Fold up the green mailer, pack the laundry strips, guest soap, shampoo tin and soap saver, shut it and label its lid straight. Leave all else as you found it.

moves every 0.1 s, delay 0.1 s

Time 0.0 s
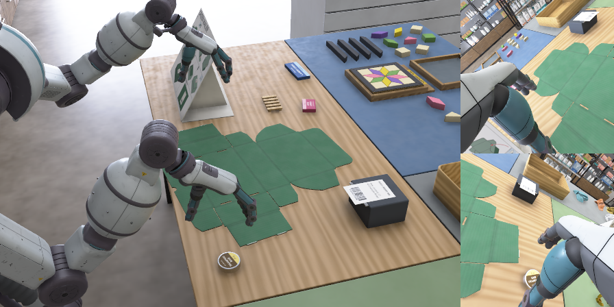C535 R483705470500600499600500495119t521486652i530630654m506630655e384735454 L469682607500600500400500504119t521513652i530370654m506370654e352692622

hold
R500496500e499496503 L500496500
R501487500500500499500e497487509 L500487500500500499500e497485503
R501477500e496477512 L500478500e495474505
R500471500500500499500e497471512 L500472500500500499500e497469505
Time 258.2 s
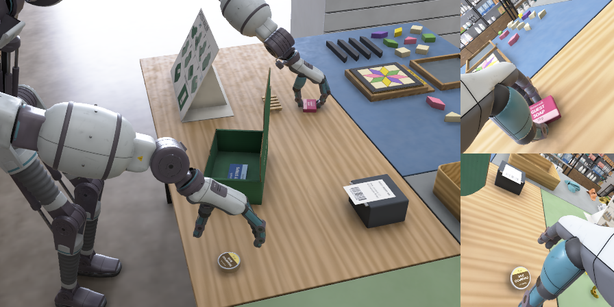C535 R487709459500600500599500486119t522486652i530630653m506630654e357610453 L561731647500600499400500509044t522474653i530411655m506409654e453621711

hold
hold
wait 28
L499493500
L497479501e498483509
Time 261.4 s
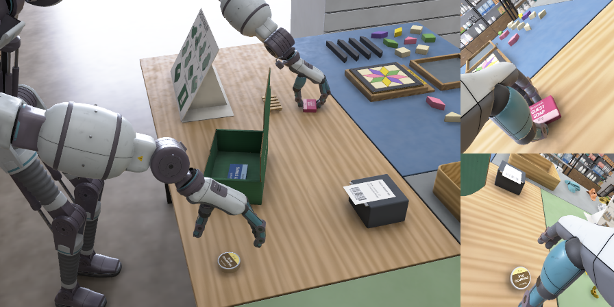C535 R487709459500600500599500486119t522486652i530630653m506630654e357610453 L561731647500600499400500509043t522474653i530411655m506410654e453621711

L485465502e494472521
L469462502e490469531
L460470496e490476529
L459477487500501501500t502487498e492482521
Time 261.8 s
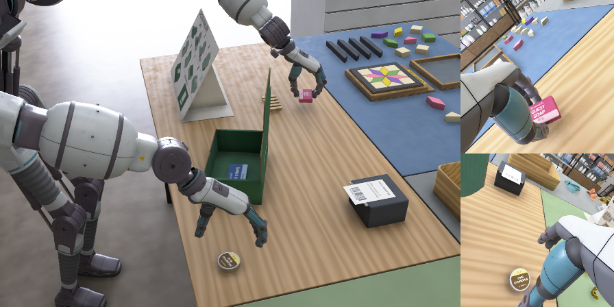C535 R488709459500600500599500486119t522486652i530630653m506630654e357610453 L552717648501600500400501509043t522474653i530411655m506410654e449609723

L461484475e496487509
L461491467e500491500
L460495463e503495494
L460494462e504496491
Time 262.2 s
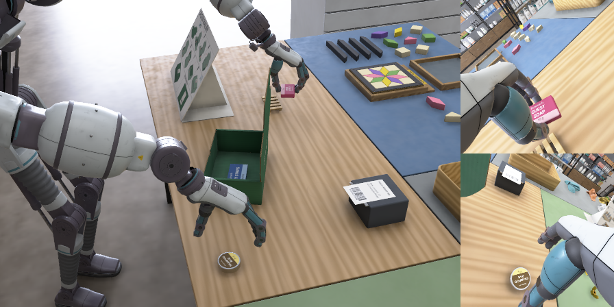C535 R488709459500600500599500486119t522486652i530630653m506630654e357610453 L537711638502600499400502510043t522474653i530411655m506410654e448605726

L460492462500501501500e504495489
L460494463e505496486
L460495463e506497484
L460494463e507498482
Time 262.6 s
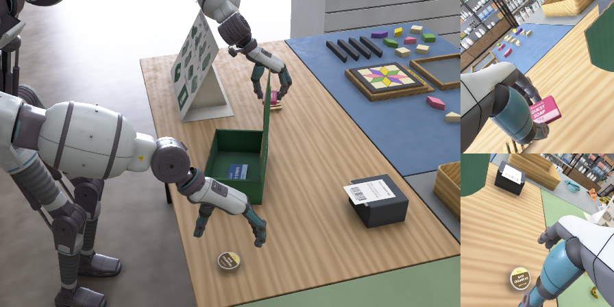C535 R488708459500600500599500486119t522486652i530630653m506630654e357610453 L520708622501600499401501510043t522474653i530411655m506410654e450603721

L460494463501501501500e508498480
L461493463e508498477
L461493462e508498474
L461492463e508498472
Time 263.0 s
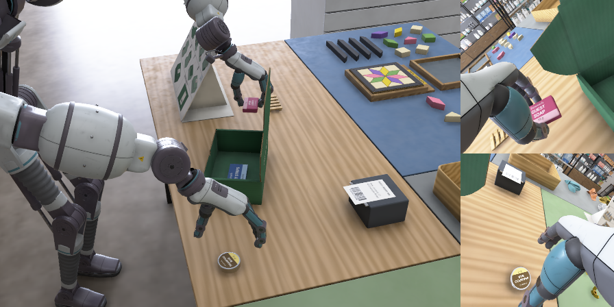C535 R488709459500600500599500486119t522486652i530630653m506630654e357610453 L503705606501600500401501511043t523474653i530411655m506410654e453602713

L460495464e508499470
L460494463500501501500e508499468
L462492462e507499466
L463494463e506501464
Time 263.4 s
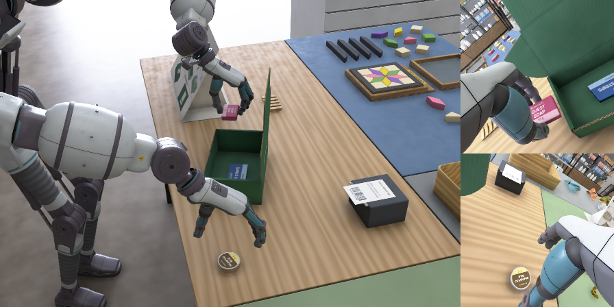C535 R488709459500600500599500486119t522486652i530630653m506630654e357610453 L487701590501600499401501511043t523474653i530411655m506410654e457602701

L467495464e505501462
L473496463e504502462
L482499463e503504461
L490500461500501500500e501504462
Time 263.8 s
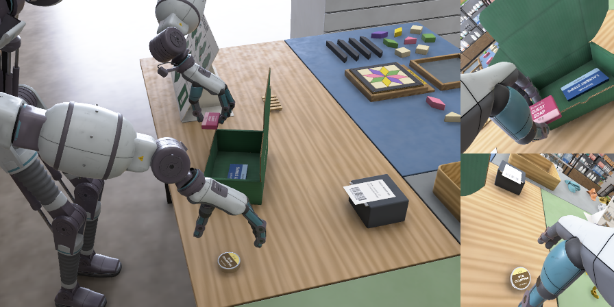C535 R487709459500600500599500486119t522486652i530630653m506630654e357610453 L473699574500600499401501512043t523474653i530411655m506410654e459602685

L499503460e500507461
L508505458e499508461
L517509458e498511462
L526510457500501500500e496512463
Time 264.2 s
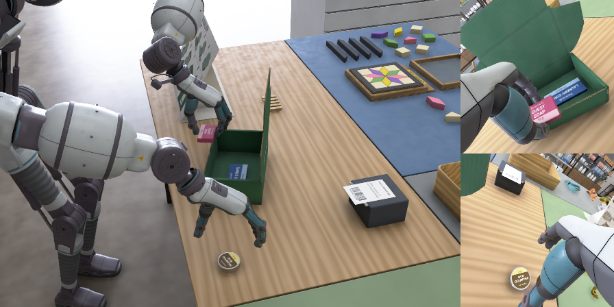C535 R487709459500600500599500486119t522486652i530630653m506630654e357610453 L472700556500600500401500512043t523474653i530411655m506410654e460605668

L530511457e494513463
L530513460e493516465
L525521471e494520473
L519531483e495523482
